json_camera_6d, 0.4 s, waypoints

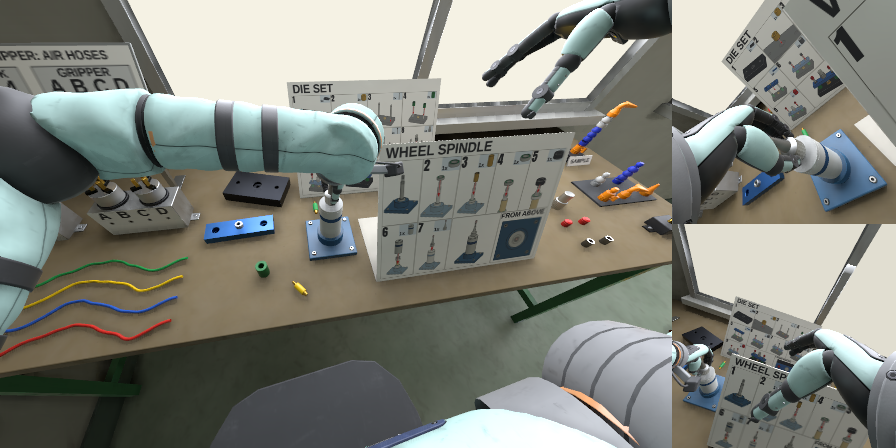R 214 -165 276, -50 54 68, -1 -79 62, 81, tips 13 -10 103, 18 89 104, 3 90 105. L -10 -62 465, -4 61 79, 30 76 -58, 21, tips 11 -22 104, 20 -55 105, 6 -56 105. Base. Head -15 44. Camera 493, 4 -62 -79
{"right": {"position": [0.214, -0.165, 0.276], "rotation": [-0.864, -0.307, -0.399, -0.006, -0.786, 0.618], "gripper": 0.081, "thumb": [0.013, -0.010, 0.103], "index": [0.018, 0.089, 0.104], "middle": [0.003, 0.090, 0.105]}, "left": {"position": [-0.010, -0.062, 0.465], "rotation": [0.953, -0.217, 0.213, 0.301, 0.759, -0.577], "gripper": 0.021, "thumb": [0.011, -0.022, 0.104], "index": [0.020, -0.055, 0.105], "middle": [0.006, -0.056, 0.105]}, "base": [0.000, 0.000, 0.000], "head": [-0.268, 0.764]}

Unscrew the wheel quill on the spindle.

{"right": {"position": [0.213, -0.165, 0.276], "rotation": [-0.865, -0.306, -0.399, -0.007, -0.786, 0.618], "gripper": 0.081, "thumb": [0.013, -0.010, 0.103], "index": [0.018, 0.089, 0.104], "middle": [0.003, 0.090, 0.105]}, "left": {"position": [-0.010, -0.063, 0.465], "rotation": [0.991, -0.077, 0.110, 0.128, 0.782, -0.609], "gripper": 0.027, "thumb": [0.012, -0.019, 0.105], "index": [0.020, -0.060, 0.105], "middle": [0.006, -0.060, 0.105]}, "base": [0.000, 0.000, -0.001], "head": [-0.251, 0.762]}
